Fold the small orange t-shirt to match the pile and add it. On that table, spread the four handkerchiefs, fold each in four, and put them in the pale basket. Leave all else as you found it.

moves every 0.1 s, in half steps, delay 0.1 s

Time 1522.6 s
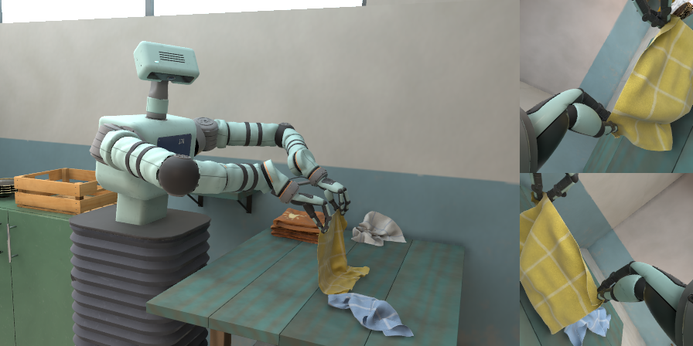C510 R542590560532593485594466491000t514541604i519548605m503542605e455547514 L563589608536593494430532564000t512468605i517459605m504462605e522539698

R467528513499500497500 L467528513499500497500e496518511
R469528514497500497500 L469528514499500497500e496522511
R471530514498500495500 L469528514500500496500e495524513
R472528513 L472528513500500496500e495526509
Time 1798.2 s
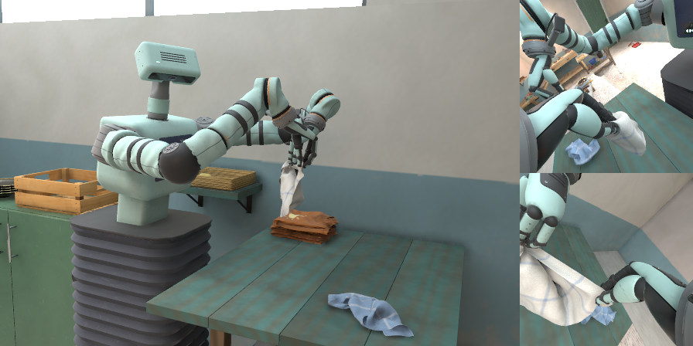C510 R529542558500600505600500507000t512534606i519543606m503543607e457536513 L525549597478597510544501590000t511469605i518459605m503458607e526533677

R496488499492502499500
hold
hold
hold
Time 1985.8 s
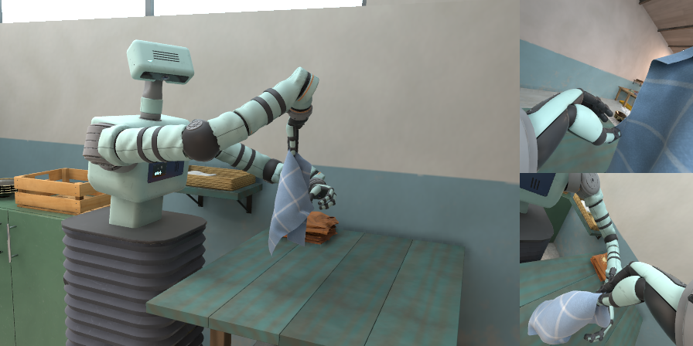C510 R523539574500600500504500600000t511532606i518540605m504543606e466528524 L540575572452532418417514554023t513478605i518443605m504443605e513570687

L494500489
L496500494
hold
hold
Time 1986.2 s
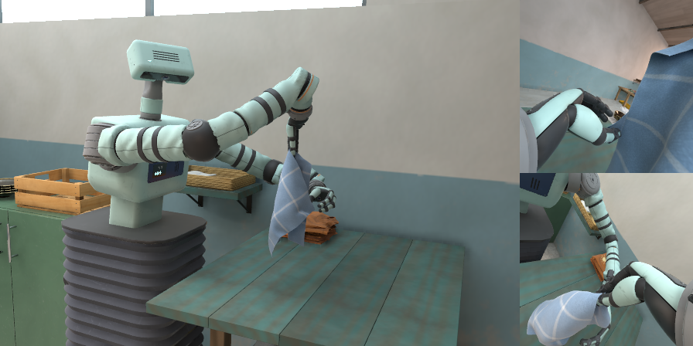C510 R523539574500600500504500600000t511532606i518540605m504543606e466528524 L540576570452532418417514554023t513478605i518443605m504443605e513571686

hold
hold
hold
hold
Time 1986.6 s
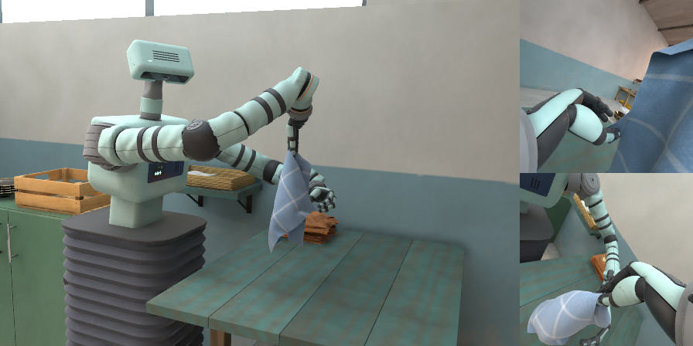C510 R523539574500600500504500600000t511532606i518540605m504543606e466528524 L540576570452532418417514554023t513478605i518443605m504443605e513571686

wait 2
L495494496t500498500i500502500m500502500
L495494492t500495500i500505500m500505500
L493496491m500505500
L493496491t500495500i500505500m500505500
Lt500495500i500505500m500505500
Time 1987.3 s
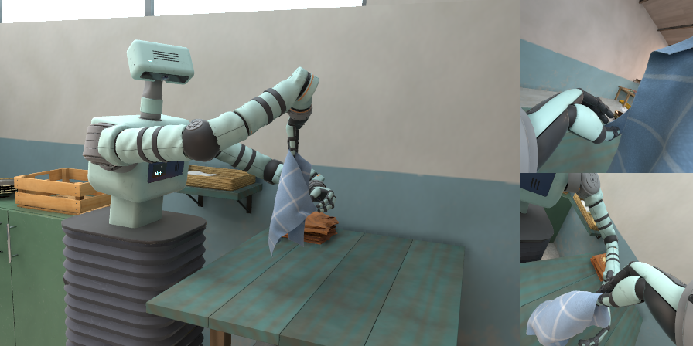C510 R523539574500600500504500600000t511532606i518540605m504543606e466528524 L539576568452532418417514554014t513474605i518448605m504448605e514570685

Lt500495500i500505500m500505500
L496496499t500495500i500505500m500505500
Lt500495500i500505500m500505500
Lt500495500i500506500m500505500
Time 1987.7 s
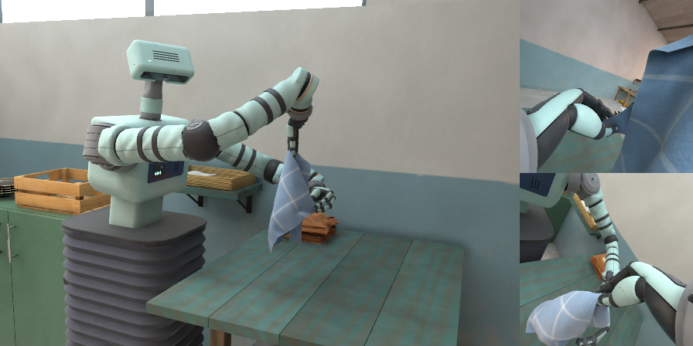C510 R523539574500600500504500600000t511532606i518540605m504543606e466528524 L539575568452532418417514554002t513468605i518453606m504454606e514570684

Lt500495500i500506499m500506500
Lt500494499i500507498m500506499
Lt500493499i500504499m500501499
Lt500490497i499506498m500503498
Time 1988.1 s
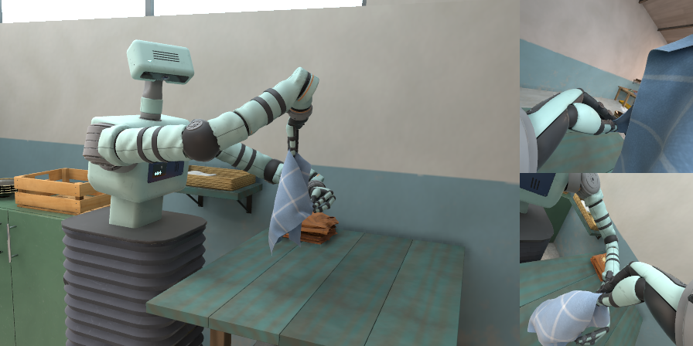C510 R523539574500600500504500600000t511532606i518540605m504543606e466528524 L539575568452532418417514554000t513467606i518457606m503458606e514570684

Lt501487496i499508497m500504498
Lt501486496i499510497m500506498
hold
Lm501505498
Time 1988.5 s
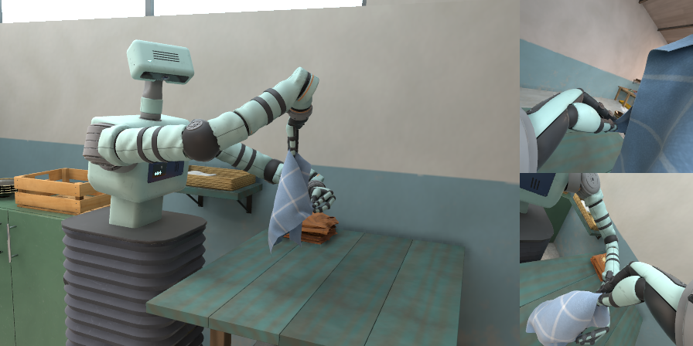C510 R523539574500600500504500600000t511532606i518540605m504543606e466528524 L539575568452532418417514554000t513466606i519458605m503459606e514570684

Lt501485496i498509497m501506498
hold
hold
Lt501485495
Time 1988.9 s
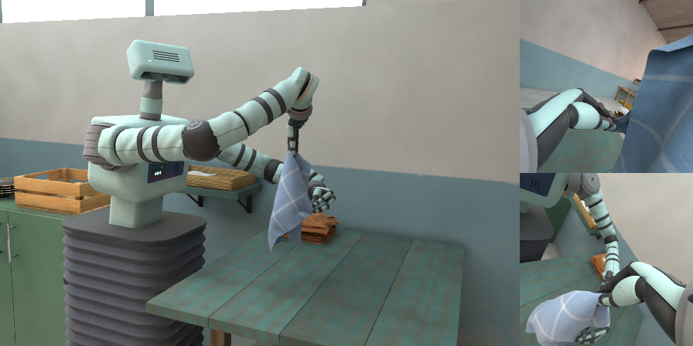C510 R523539574500600500504500600000t511532606i518540605m504543606e466528524 L539575568452532418417514554000t513465606i520458605m503460607e514570684

hold
hold
L500494504
L503490510
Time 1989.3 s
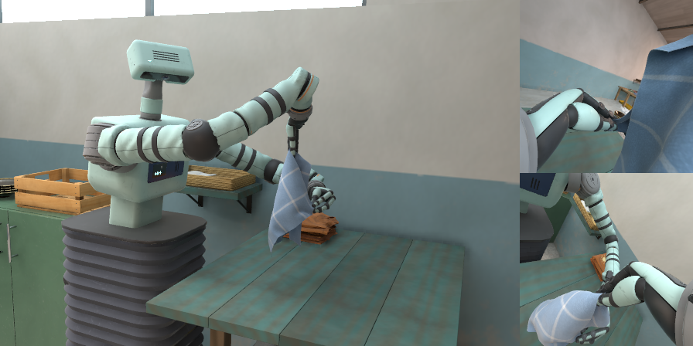C510 R523539574500600500504500600000t511532606i518540605m504543606e466528524 L539575568452532418417514554000t513466606i520459605m503460606e514570685

L507488516
L509486521
L511484521
L512484520
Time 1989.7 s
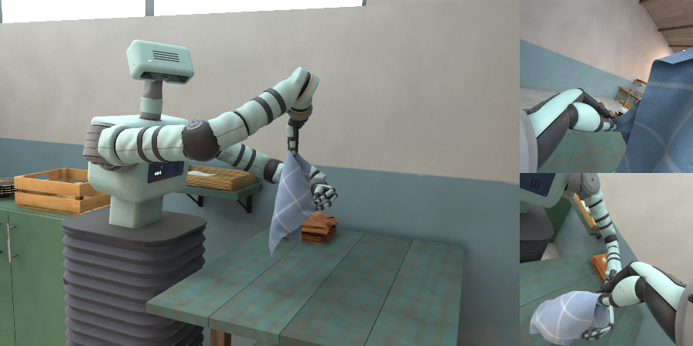C510 R523539574500600500504500600000t511532606i518540605m504543606e466528524 L541573572452532418417514554000t513466606i520459605m503460606e513570687

L512484520
L509486521
L507486516
L505490510
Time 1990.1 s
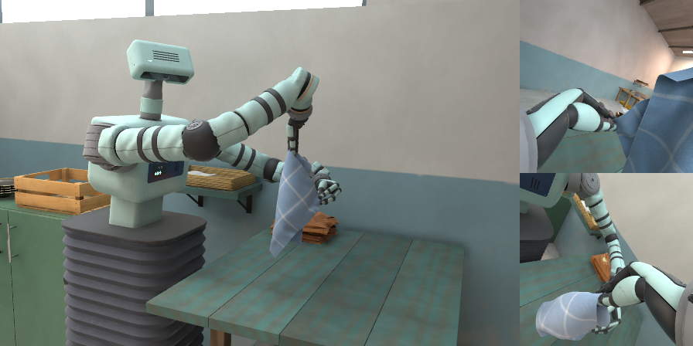C510 R523539574500600500504500600000t511532606i518540605m504543606e466528524 L544571576452532418417514554000t513466606i520459605m503460606e512569690

L502492505
hold
hold
hold
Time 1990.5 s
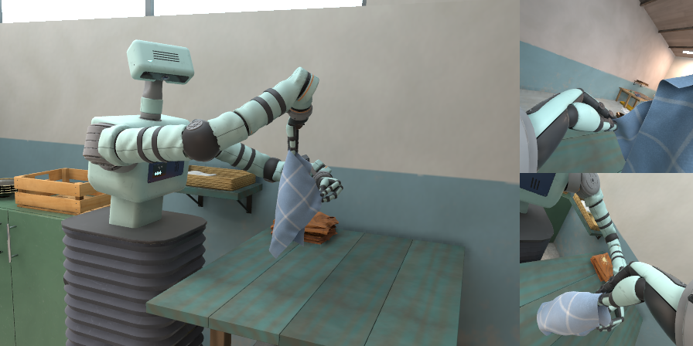C510 R523539574500600500504500600000t511532606i518540605m504543606e466528524 L545570577452532418417514554000t513466606i520459605m503460606e512569690

hold
hold
hold
hold
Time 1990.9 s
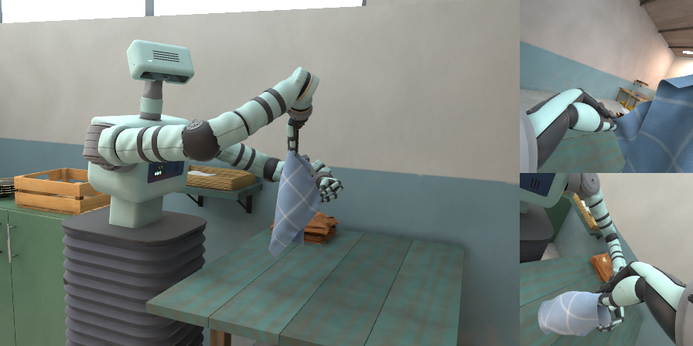C510 R523539574500600500504500600000t511532606i518540605m504543606e466528524 L545570577452532418417514554000t513466606i520459605m503460606e512569690

hold
R496498499502500501500 L497492503501498496500
R496500494504500500500 L495484507505496491500
R495504492504498500500 L496478511510494487500
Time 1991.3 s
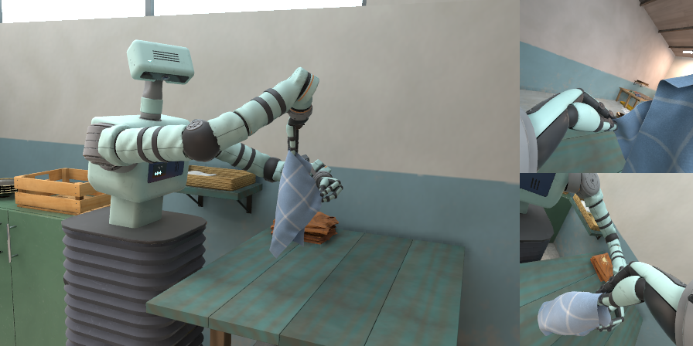C510 R523539574500600501504499600000t511532606i518540605m504543606e466528523 L545569578454534418417515553000t513466606i520459605m503460606e513566691

R493506491506498500500 L495474513514494482500
R494506489509498499500 L495470513514494482500
R494506489507498498500 L495470513514494482500
R494508489506498500500 L496472511514494480500
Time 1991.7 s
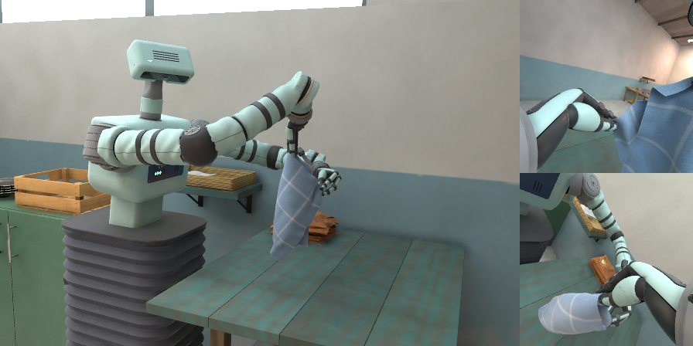C510 R523541572500600506503494600000t511532606i518540605m504543606e465532521 L546564581463547420417522551000t513465606i520459605m503460606e515554697

R494506489508498501500 L494474510514492480500
R495506492509498499500 L493474512515492482500
R495508492507498498500 L494474510515494482500
R495506492506498500500 L493474508514494480500
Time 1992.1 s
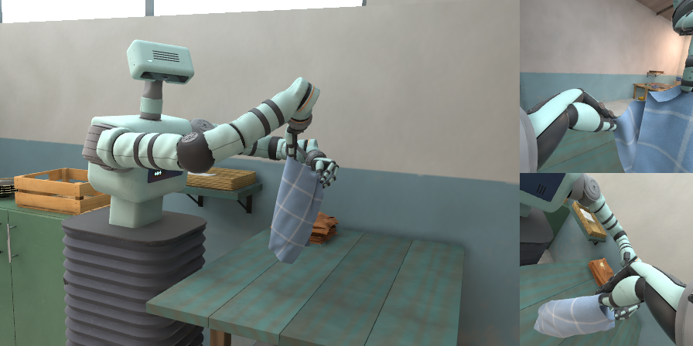C510 R522543570500599512501488599000t511532606i518540605m504543606e464535519 L546560584475560424417528549000t513465606i520459605m503460606e515548699

R495506492508498501500 L491476507514492480500
R497506492509498499500 L491476507514492482500
R497508492507498498500 L492474505512494481500
R497508492506500500500 L490476503512492481500
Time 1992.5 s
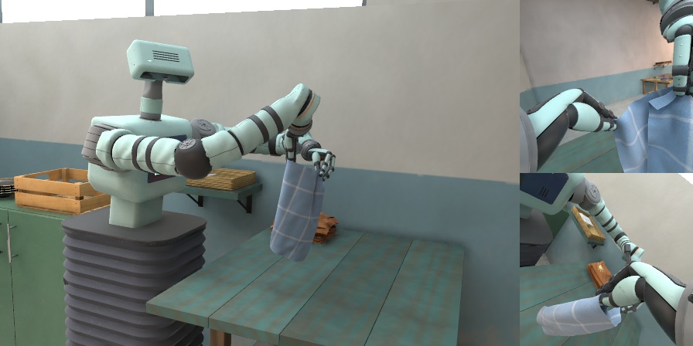C510 R522545569500598518500482598000t511532606i518540605m504543606e463539517 L545555586489570430419535548000t513465606i520459605m503460606e516545699

R497506492506500500500 L489478502512490481500
R496508494506498500500 L489478502512488481500
R496508494506498500500 L489480502509486482500
R498506495506500500500 L489480502505486483500
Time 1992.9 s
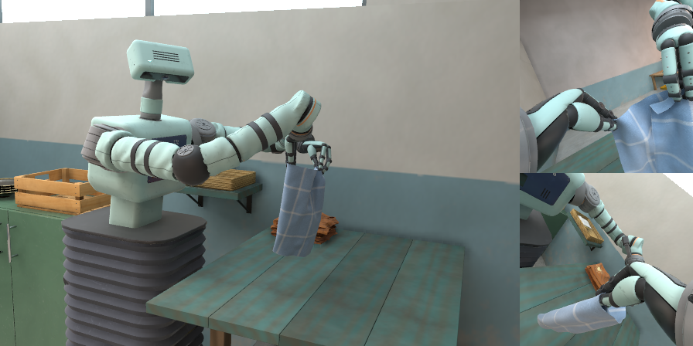C510 R522548567499597523499477597000t511532606i518540605m504543606e462542516 L544551587506577436421543544000t513465606i520459605m503460606e517543697

R498506495504500500500 L489478502505486483500
R498508495504500500500 L487480501505484481500
R498508495506500500500 L487482499505484481500e509494478
R498508495507500498500 L489480500505484481500
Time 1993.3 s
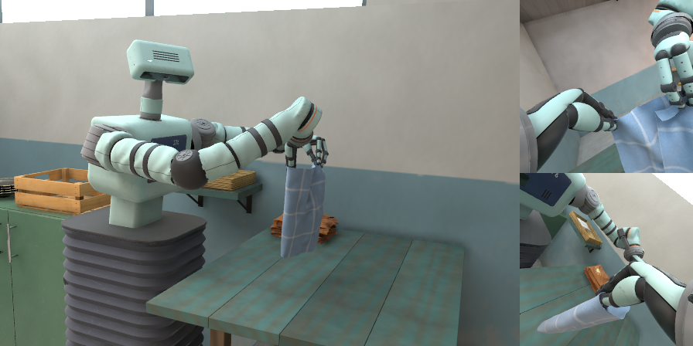C510 R522550566499596527499473596000t511532606i518540605m504543606e461544516 L542547587524577440423553537000t513465606i520459605m503460606e518542694

R498508493507500498500 L489480502507484483500
R498506493506500500500 L487480501507484483500
R500506496506500500500 L487482501505484481500
R500508496506500500500 L487482501505486481500
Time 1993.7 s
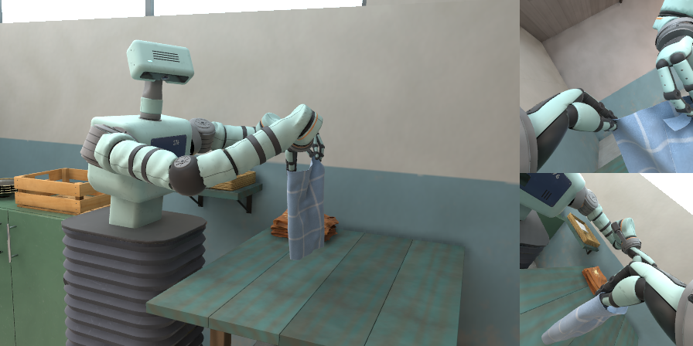C510 R522552565499595532499468595000t511532606i518540605m504543606e461547515 L541543588542574448427562530000t513465606i520459605m503460606e520542689

R500508496504500500500 L489484502505486481500
R500508496504500500500 L489484500505484481500
R500508496506500500500 L487482499507484483500
R500508496506500500500 L487484501507484483500
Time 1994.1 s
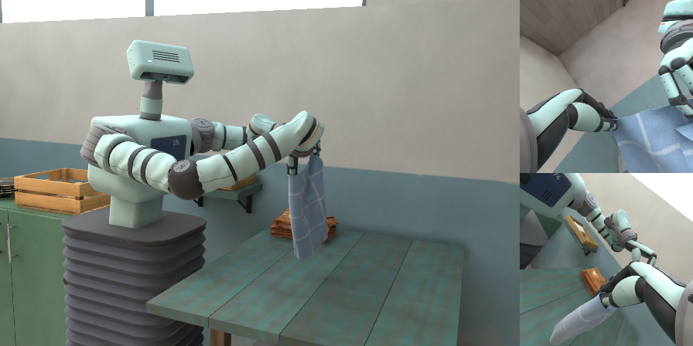C510 R523554564499593536499464593000t511532606i518540605m504543606e460550515 L539540588558569456434571525000t513465606i520459605m503460606e522542682

R500508496504502500500 L489484502505484481500
R499508497504502500500 L489484502505484481500
R501508498506500500500 L489486500505484483500
R501506498 L491488501504486484500
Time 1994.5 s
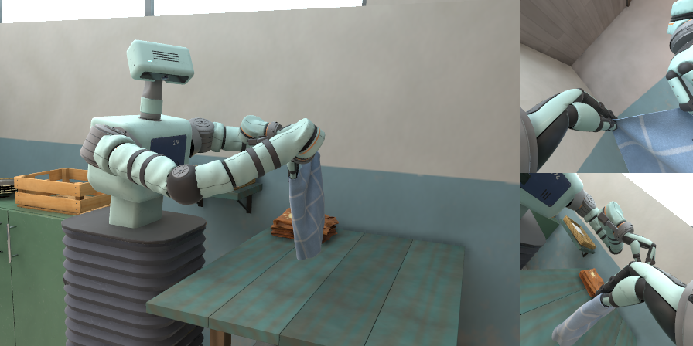C510 R523557563499592540499460592000t511532606i518540605m504543606e460552516 L538537589571562467442579520000t513465606i520459605m503460606e522545674

R500504500503500499500 L493490502504490489500e501502481
R497500501503500499500 L495494502e501496492
Le501498498
hold
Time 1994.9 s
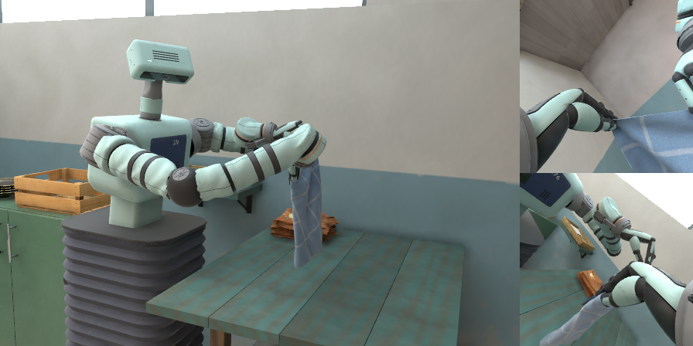C510 R524558563500591542499458591000t511532606i518540605m504543606e460553516 L537535589577558473446582519000t513465606i520459605m503460606e523546671

hold
hold
hold
hold
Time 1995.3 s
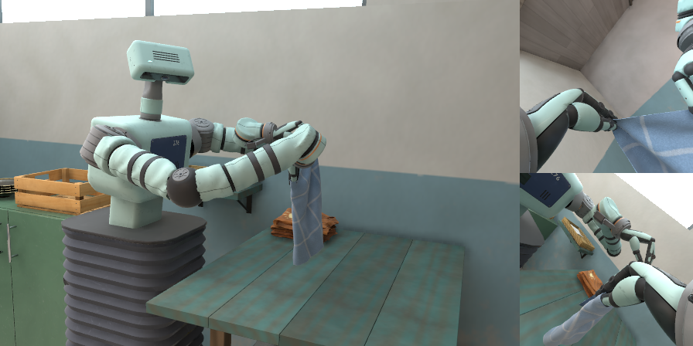C510 R524558563500591542499458591000t511532606i518540605m504543606e460553516 L537535589577558473446582519000t513465606i520459605m503460606e523545671

R499498502
R499498504t502510497i499498499m500500499
R499496504t502499499i500509501m500508500
R499496504t502490499i500512501m500513500
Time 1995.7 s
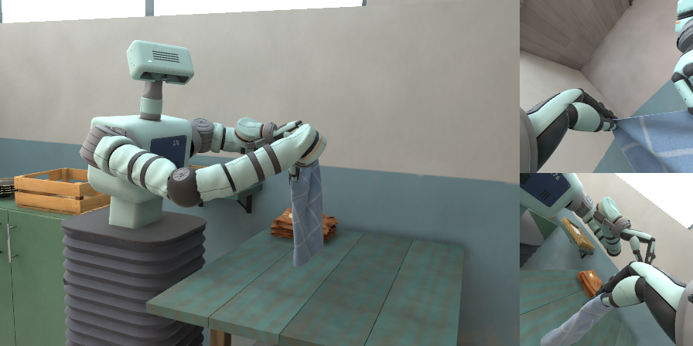C510 R524558564499591542499458591000t511532606i518541605m504545605e460553516 L537535589577558473446582519000t513465606i520459605m503460606e523545671

R498496506t502488499i500518501m500513500 L496496500
R500496506t501487499i500516500m500508500
Rt500494499i500508499
R497496501t500499500
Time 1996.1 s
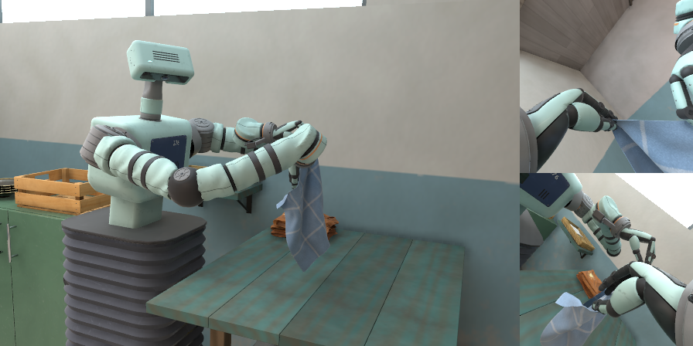C510 R524558565499591542499458591025t513520605i518558606m503558605e460553517 L537535589577558473446582519000t513465606i520459605m503460606e523545671

Rt500501500i500499499
hold
hold
hold
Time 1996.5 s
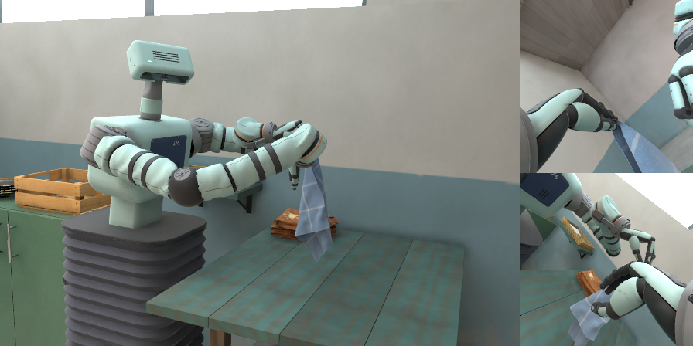C510 R524557564500591542499458591025t513520604i518558605m503558606e460553516 L537535589577558473446582519000t513465606i520459605m503460606e523545671

hold
hold
hold
hold
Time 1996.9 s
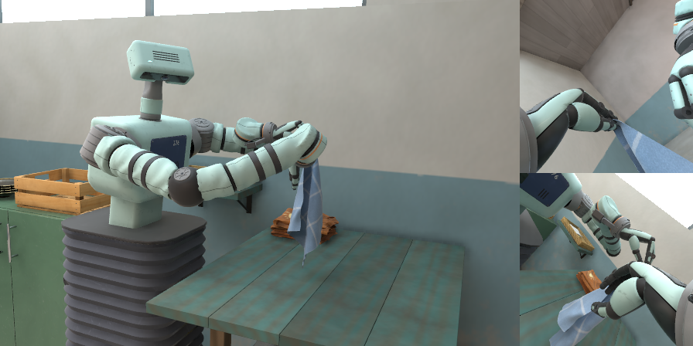C510 R524557564500591542499458591025t513521604i518558605m503558606e460553516 L537535589577558473446582519000t513465606i520459605m503460606e523545671

hold
hold
hold
hold
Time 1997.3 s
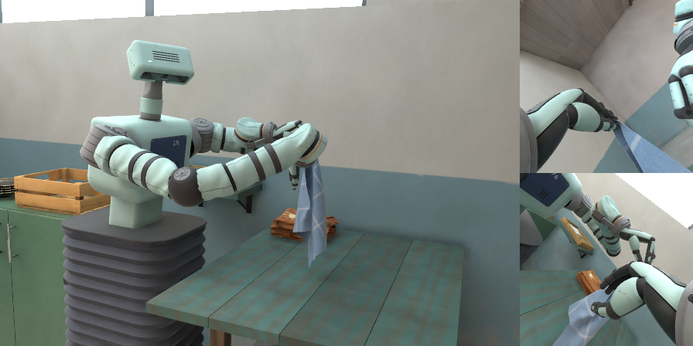C510 R524557564500591542499458591025t513521604i518558605m503558606e460553516 L537535589577558473446582519000t513465606i520459605m503460606e523545671

hold
hold
R497484492
R494470483
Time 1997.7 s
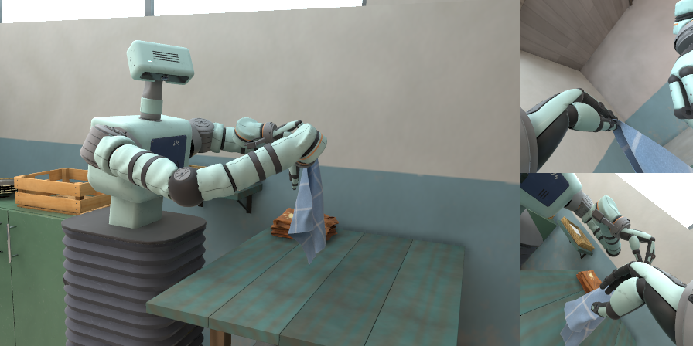C510 R524557564499591542499458591025t513521604i518558605m503558606e460552516 L537535589577558473446582519000t513465606i520459605m503460606e523546671

R493462474
R491458469
R488466470500504500500
R487482473500512500500
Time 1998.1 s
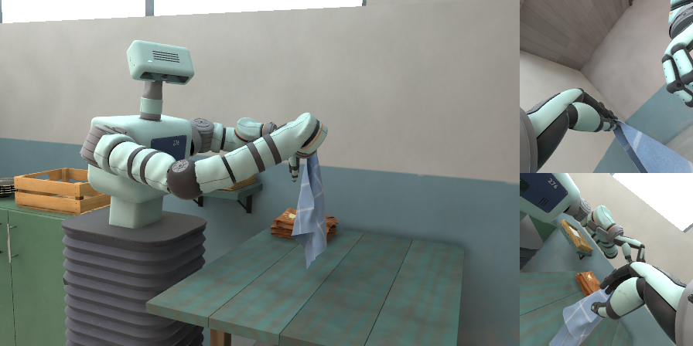C510 R523549558500591542500458591025t513521604i518558605m503558606e459547513 L537535589577558473446582519000t513465606i520459605m503460606e523545671

R484494475503522499500
R481502478503530497500
R478508481503534499500
R478514481503534499500
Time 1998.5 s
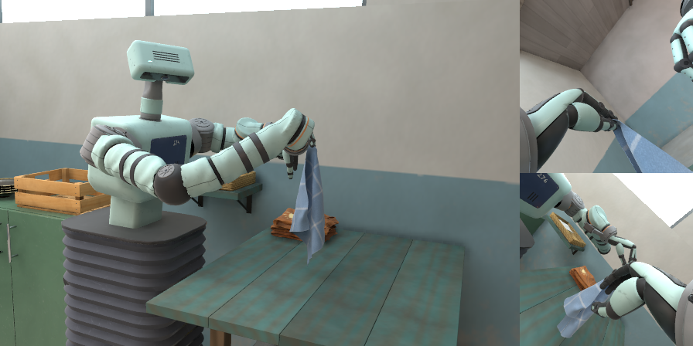C510 R520549552509590542516457589025t513521604i518558605m503558606e450553505 L537535589577558473446582519000t513465606i520459605m503460606e523545671

R477518482504534500500
R476520484504534500500
R477520487503534497500
R478522489503534497500
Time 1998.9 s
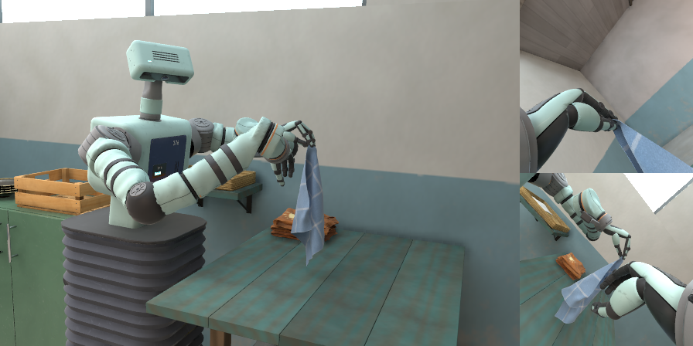C510 R516553548521589541539454580025t513521604i518558605m503558606e437562498 L537535589577558473446582519000t513465606i520459605m503460606e523545671

R478522491503534499500e449536489
R479522494503534499500
R480522496503534499500
R484522498504534500500
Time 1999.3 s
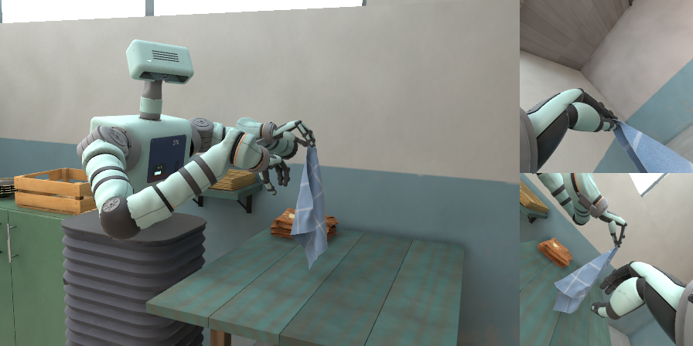C510 R512559546533588535558452565025t513521604i518558605m503558606e424569495 L537535589577558473446582519000t513465606i520459605m503460606e522545671

R487518499506532500500
R490516503508530501500
R492514503515526506500
R492514503522520509500
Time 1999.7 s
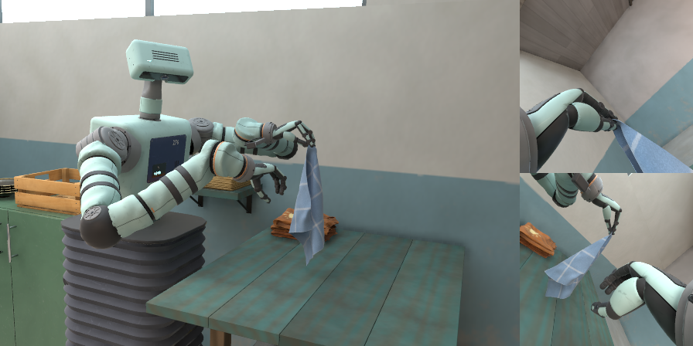C510 R510564545540586531573449546025t513521604i518558605m503558606e417573494 L537535589577558473446582519000t513465606i520459605m503460606e522545671

R492514503526520510500
R494514504525520512500
R495514502525520512500
R493514502526520510500
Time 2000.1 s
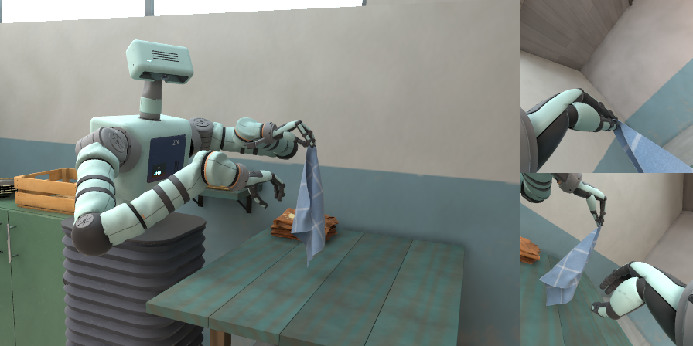C510 R509567546538582542583449524025t513521604i518558605m503558606e413577496 L537535589577558473446582519000t513465606i520459605m503460606e522545671

R492514503524520509500
R494512504525520512500
R494512504525520512500
R494514504526520510500
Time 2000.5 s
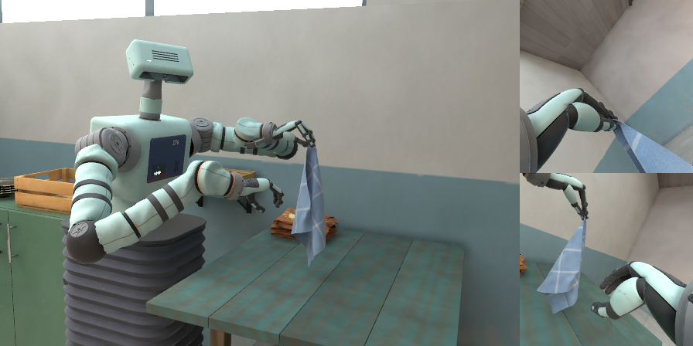C510 R507571546539576552589454500025t513521604i518558605m503558606e409583499 L537535589577558473446582519000t513465606i520459605m503460606e522545671

R496514505526520510500e492536525
R496514505523520511500
R496512505523520511500
R495512507526520510500
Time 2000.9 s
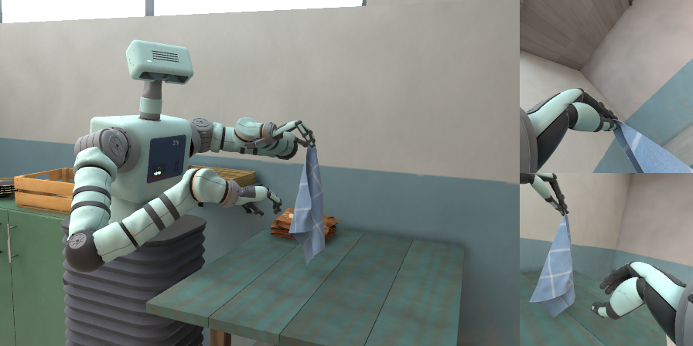C510 R507574547541568560591464478025t513521604i518558605m503558606e407590504 L537535589577558473446582519000t513465606i520459605m503460606e523545671

R495514507525522512500
R497512507525522512500
R497512507526520510500
R497512507524520509500
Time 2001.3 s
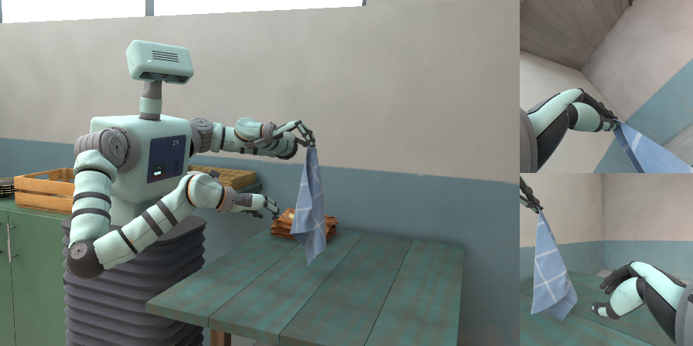C510 R506577549546559566588479457025t513521604i518558605m503558606e406596510 L537535589577558473446582519000t513465606i520459605m503460606e523545671

R499512508523520511500
R499510508523518511500
R499506508520516508500
R500504506515512506500
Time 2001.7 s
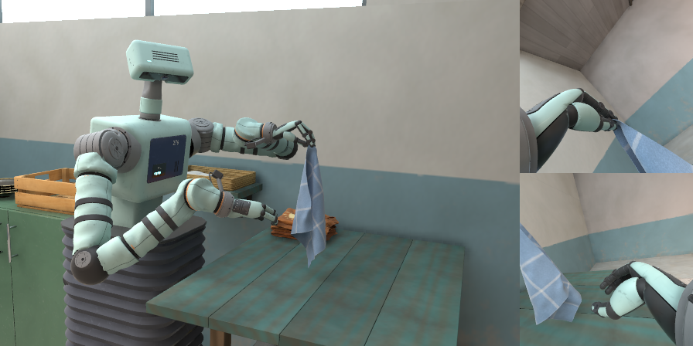C510 R507580550552551569582495442025t513521604i518558605m503558606e406602517 L537535589577558473446582519000t513465606i520459605m503460606e523545671

hold
R497498501502502501500
hold
hold
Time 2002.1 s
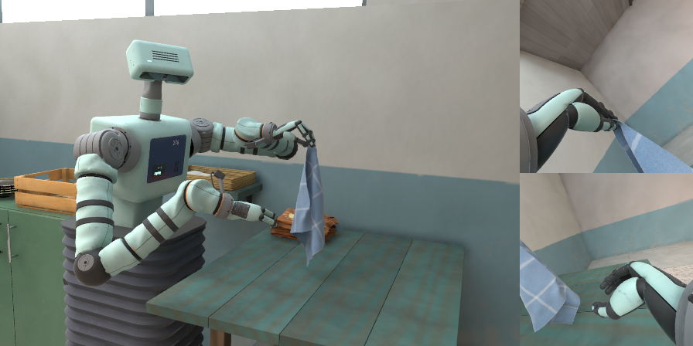C510 R507581550554548569579500439025t513521604i518558605m503558606e406603518 L537535589577558473446582519000t513465606i520459605m503460606e523545671

hold
hold
R500498504
hold
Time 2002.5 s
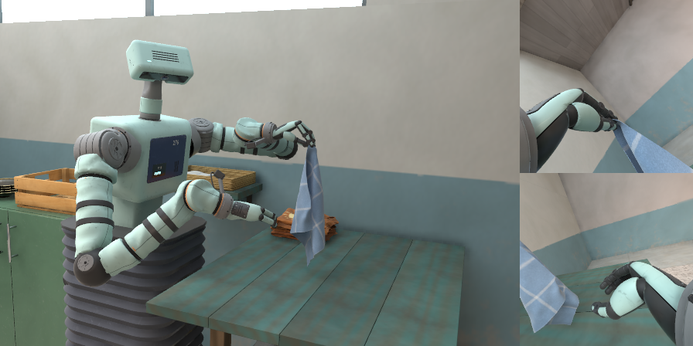C510 R507581550554548569579500439025t513521604i518558605m503558606e406603518 L537535589577558473446582519000t513465606i520459605m503460606e523545671

hold
hold
hold
hold
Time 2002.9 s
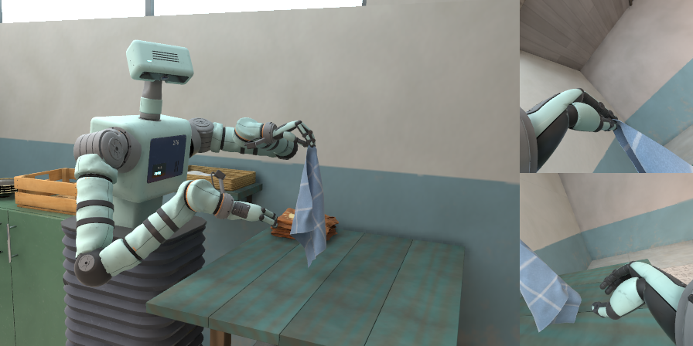C510 R507581551554548569579500439025t513521604i518558605m503558606e406603519 L537535589577558473446582519000t513465606i520459605m503460606e523545671

hold
hold
hold
hold
